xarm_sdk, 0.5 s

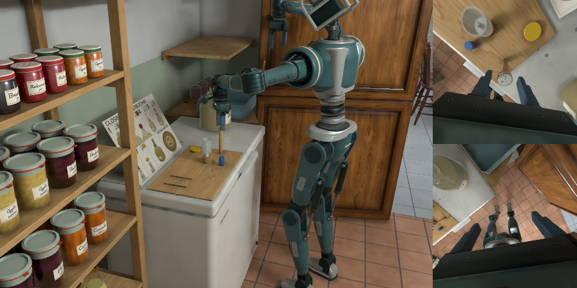R 399 -120 444, 0 0 -100, 0 -100 0, 110. L 322 419 150, -1 0 -100, 84 -54 -1, 54. Base. Camera -842 1729 817, 62 -68 -40, -74 -67 0
right.set_servo_cartesian([398.8, -120.3, 443.6, 180.0, 0.0, 0.0])
right.set_gripper_position(850)
left.set_servo_cartesian([322.0, 418.9, 150.4, -179.5, 0.5, 57.5])
left.set_gripper_position(414)
base.move(0.0, 0.0, 0.0)

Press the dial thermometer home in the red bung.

right.set_servo_cartesian([398.7, -120.4, 443.6, 180.0, 0.0, 0.0])
left.set_servo_cartesian([322.0, 418.9, 150.4, -179.6, 0.4, 57.5])
left.set_gripper_position(152)
